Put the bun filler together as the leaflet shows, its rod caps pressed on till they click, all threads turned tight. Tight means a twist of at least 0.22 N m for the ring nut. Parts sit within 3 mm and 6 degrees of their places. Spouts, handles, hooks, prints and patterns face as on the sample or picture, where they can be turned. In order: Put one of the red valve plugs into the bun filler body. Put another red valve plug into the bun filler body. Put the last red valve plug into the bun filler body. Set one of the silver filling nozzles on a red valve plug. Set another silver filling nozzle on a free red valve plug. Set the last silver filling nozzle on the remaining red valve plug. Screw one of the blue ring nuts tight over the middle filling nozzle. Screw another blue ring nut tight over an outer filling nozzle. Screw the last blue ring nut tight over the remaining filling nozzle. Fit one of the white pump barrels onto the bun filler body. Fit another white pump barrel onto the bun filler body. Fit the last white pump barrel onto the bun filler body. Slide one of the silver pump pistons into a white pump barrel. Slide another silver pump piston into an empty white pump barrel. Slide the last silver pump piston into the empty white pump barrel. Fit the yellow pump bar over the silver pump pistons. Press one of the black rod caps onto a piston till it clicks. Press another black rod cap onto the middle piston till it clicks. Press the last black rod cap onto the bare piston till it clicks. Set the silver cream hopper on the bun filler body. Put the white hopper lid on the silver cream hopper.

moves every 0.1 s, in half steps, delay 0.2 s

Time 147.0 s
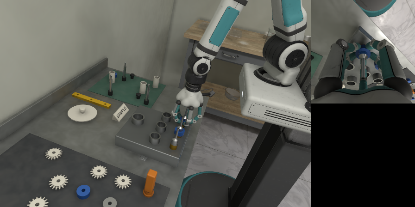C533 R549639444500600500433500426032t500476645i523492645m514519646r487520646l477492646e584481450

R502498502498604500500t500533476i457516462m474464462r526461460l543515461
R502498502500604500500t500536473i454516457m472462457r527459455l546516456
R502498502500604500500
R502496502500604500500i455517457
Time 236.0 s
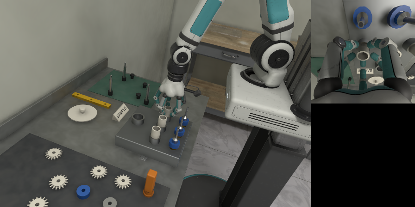C533 R531633451499600503403500474045t500469646i529490646m518524646r482525646l471490646e574478449

R493450522498500500500t500504500i497501500m498497500r503497500l504502500
R483446543t500507500i496502500r503496500l507503500
R470462566i496502500m497496500r503496500l505502500
R461482581i496502500m497496500r503496500l505501500
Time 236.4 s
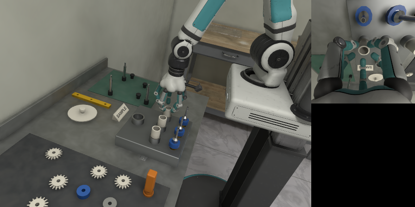C533 R529624455499600502403499474039t500473646i527491646m517523646r484523647l474492647e583474451

R458494587500500498500t500504500i495501500r503496500l504501500
R458496589i495501500m497496500
R458498589500500500500t500505498i492502496m495493496r505493496l509503496
R460498587t500500501i499500500m500499500r501499500l501500500
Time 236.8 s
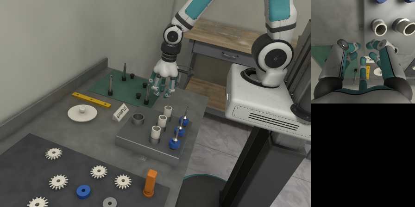C533 R522622471500600501403500474030t500478646i523493647m514519646r486519647l479493647e578476458

R463496580500500500500t500503499i495502498m497496498r503495498l505502498
R467498571t500510495i486505493m491488493r509488492l514505492
R478506550t500501500i501500500m500501500r501500500l499500500
R490512527t500496502i505498503m503505503r496505503l494498503
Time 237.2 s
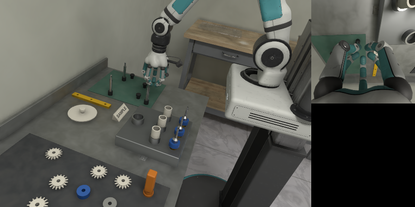C533 R513621489500600500404500474021t500481646i517494645m511515645r489514645l484495645e572481466

R498508509
hold
Rm501501501r499502501l498499501
hold
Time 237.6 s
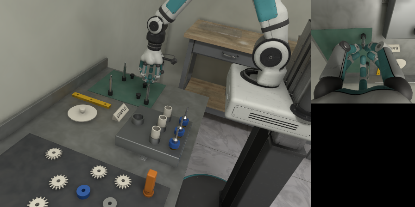C533 R510623494500600500403500474024t500480646i519494646m512516646r488516646l482494646e570482468

hold
hold
R502516502
R502536502
R502548500
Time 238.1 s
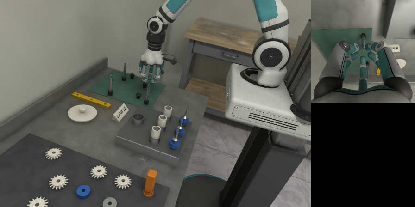C533 R510625494500600501403500474026t500479646i519494646m512517647r488517647l481493646e569483468

R502548500
R502538500
R502526502
R502512502
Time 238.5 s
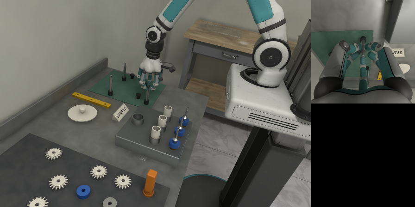C533 R510635494500600500403500474026t500479646i519494646m512517647r488517647l481493646e562487471

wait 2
Rt500503500i497501500m498497500r502497500l503501500
Rt500505500i496502500m497496500r503496500l504502500
Ri495502500m497496500r503496500l505502500
Rt500505500i495502500m497495500r503495500l505502500
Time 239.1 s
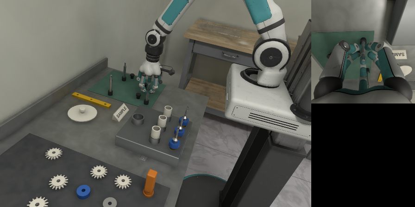C533 R510636494500600501403500474023t500481646i518494647m511516647r489516647l482494647e561488471

Rt500505500i495501500m497495500r503495500l505502500
Rt500505500i495502500m497495500r503495500l505502500
Rt500500499i497501500m499499500l506502500
Rt500504497i494502496m496494496r504494496l506502496
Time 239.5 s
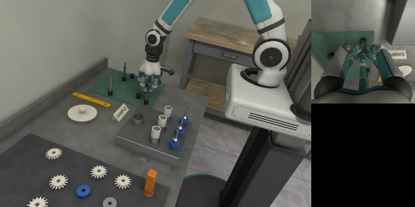C533 R510636494500600501403500474011t500487647i513496647m508511648r492511648l487496647e561488471

Rt500510494i486505490m491487490r509488490l514504490
Rt500516491i478507484m486481484r513482484l521507484
Ri478507484r514482484l522507484
Ri479507485m486482485l521507485
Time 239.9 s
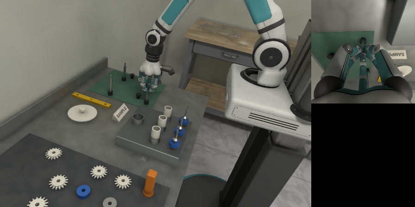C533 R510636494500600501403500474009t500487646i512496646m508510647r493510647l488496647e561488471

hold
hold
R502480500
R503458495
R504434481
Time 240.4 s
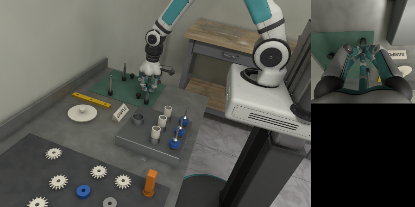C533 R510634494500600501403500474008t500488646i512496646m508510646r493509646l489496646e562488471

R506422462500500498500
R506432437501500496500
R507450414501500494500
R507464402
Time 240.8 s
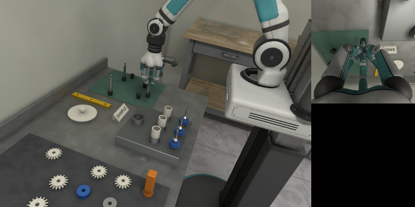C533 R511621486501600501403501474008t500488646i512496646m508510646r493509646l489496646e572480463

R510470397501500496500
R512474397501500494500
R510474397501500494500
R508474400501500494500
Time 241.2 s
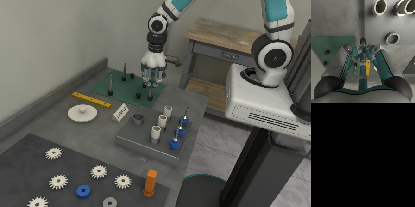C533 R512614464505600503404506474008t500488646i512496646m508510646r493509646l489496646e578476454

R510474399499500494500
R510474397499500494500
R508474398499500496500
R508474398499500496500
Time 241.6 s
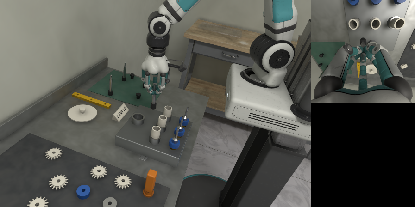C533 R514609441510599504404510474008t500488646i512496646m508510646r493509646l489496646e581475446

R508476400499500496500
R509486412499500496500
R507500431499500496500
R504516462
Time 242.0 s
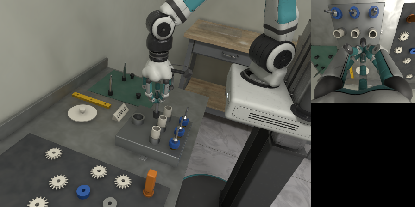C533 R516604420512599505404513474008t500488646i512496646m508510646r493509646l489496646e582475440

R501524487
R502516500
hold
R502498502
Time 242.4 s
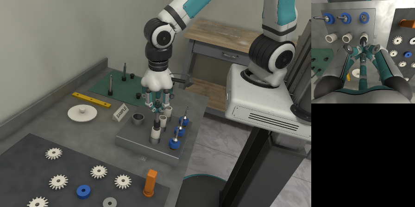C533 R516608415513599504404514474008t500488646i512496646m508510646r493509646l489496646e578477438

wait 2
R502504502
R502508500
R502508500
R502504502
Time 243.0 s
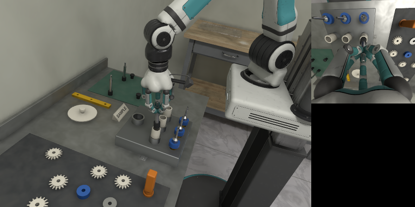C533 R516609415513599504404514474008t500488646i512496646m508510646r493509646l489496646e578477437

R502500502498498498500
R500500500498492498500
R500500502498484500500
R504502501497478503500
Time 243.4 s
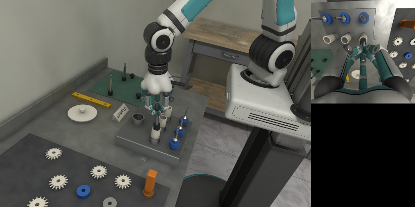C533 R516610415514599503405514472008t500488646i512496646m508510646r493509646l489496646e576478437

R509504502495476507500
R511506504494476512500
R513506505494480512500
R513506505496484511500
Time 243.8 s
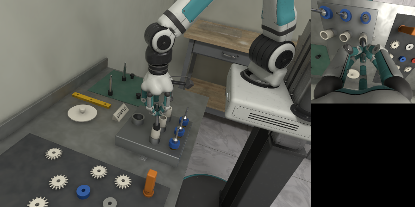C533 R517611415509600503411509455008t500488646i512496646m507510646r493509646l489496646e579477438

R512508506496486511500
R509512504497492507500
R507514505499498504500
R505514503
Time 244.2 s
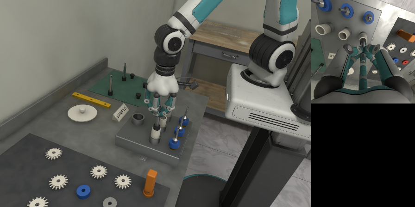C533 R518612415501600501415502447008t500488646i512496646m507510646r493509646l489496646e583475439

R504514501
R502516502
R503516503
R503514503
